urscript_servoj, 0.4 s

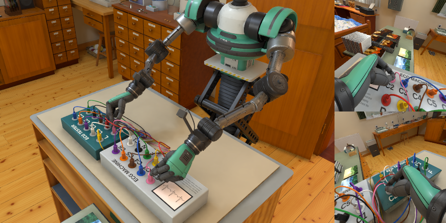R joints 53 20 -54 77 2 -59 118, 696 -75 924, 55 47 -69, 66 -75 1, 0, tips 16 38 125, 17 52 126, 6 44 69, -10 41 61, -21 40 55. L joints 64 26 -46 43 58 -31 51, 773 235 933, 39 -62 -68, -85 -53 -1, 0, tips 16 -41 124, 17 -50 125, 7 -44 68, -10 -40 60, -21 -40 54. Torso joints 286. Camera 1235 737 1613, -60 -58 -55, -70 71 2
servoj([0.9174, 0.3466, -0.9363, 1.3444, 0.0362, -1.0348, 2.0540]) # right
rq_move(255) # right
set_thumb([0.016, 0.038, 0.125]) # right
set_index([0.017, 0.052, 0.126]) # right
set_middle([0.006, 0.044, 0.069]) # right
set_ring([-0.010, 0.041, 0.061]) # right
set_little([-0.021, 0.040, 0.055]) # right
servoj([1.1111, 0.4493, -0.7994, 0.7584, 1.0144, -0.5401, 0.8940]) # left
rq_move(255) # left
set_thumb([0.016, -0.041, 0.124]) # left
set_index([0.017, -0.050, 0.125]) # left
set_middle([0.007, -0.044, 0.068]) # left
set_ring([-0.010, -0.040, 0.060]) # left
set_little([-0.021, -0.040, 0.054]) # left
set_torso([0.286])

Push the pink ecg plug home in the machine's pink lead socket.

servoj([0.9035, 0.3061, -0.9464, 1.2438, 0.0125, -0.9708, 2.0652]) # right
rq_move(254) # right
set_thumb([0.016, 0.050, 0.122]) # right
set_index([0.018, 0.043, 0.123]) # right
servoj([1.1411, 0.3530, -0.7714, 0.5440, 1.1382, -0.4783, 0.6823]) # left
set_thumb([0.016, -0.050, 0.121]) # left
set_index([0.019, -0.040, 0.121]) # left
set_middle([0.007, -0.044, 0.066]) # left
set_ring([-0.010, -0.042, 0.059]) # left
set_little([-0.022, -0.041, 0.053]) # left
set_torso([0.285])
